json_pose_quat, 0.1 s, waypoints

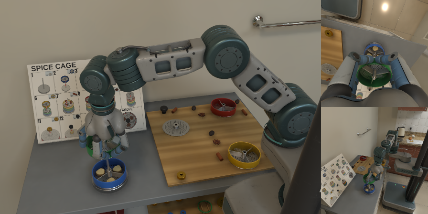R 327 477 169, 10 2 -99, 52 85 7, 81, tips 0 -16 156, 16 0 156, 0 84 158, -86 0 158. Base. Camera -318 449 744, 81 -16 -56, -20 -98 -1
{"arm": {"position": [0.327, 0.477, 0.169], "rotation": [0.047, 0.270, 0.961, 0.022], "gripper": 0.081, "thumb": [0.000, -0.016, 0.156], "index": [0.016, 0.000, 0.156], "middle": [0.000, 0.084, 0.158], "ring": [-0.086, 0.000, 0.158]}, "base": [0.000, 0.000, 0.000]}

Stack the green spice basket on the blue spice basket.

{"arm": {"position": [0.327, 0.477, 0.081], "rotation": [0.046, 0.270, 0.962, 0.023], "gripper": 0.066, "thumb": [-0.001, -0.014, 0.155], "index": [0.011, 0.003, 0.153], "middle": [-0.004, 0.065, 0.161], "ring": [-0.068, 0.004, 0.161]}, "base": [0.000, 0.000, 0.001]}
